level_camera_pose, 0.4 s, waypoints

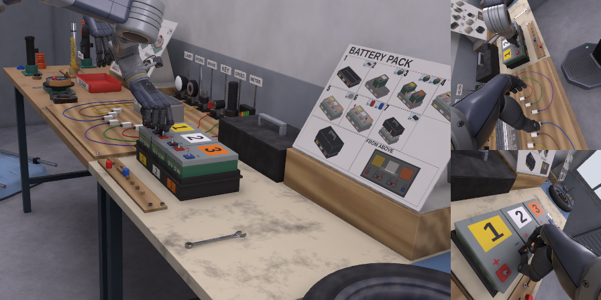R -162 431 1374, 0 100 -1, 78 0 -63, 8, tips 18 31 106, 18 65 107, 7 43 70, -10 41 60, -22 40 54. L -395 283 1647, -19 97 18, -69 -26 67, 85, tips 15 3 124, 21 -97 125, 4 -97 125, -12 -98 122, -27 -94 107. Base. Camera 534, 2 32 95, 100 -6 0
R460608593500600499578500437008t500500500i500500500m500500500r500500500l500500500 L401571662481597518431474567085t500500500i500500500m500500500r500500500l500500500 B500500500

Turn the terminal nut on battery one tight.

R460606594500600500600500505009t500500501i500500501m500501503r500500504l500500503 Lt500500499l499497499
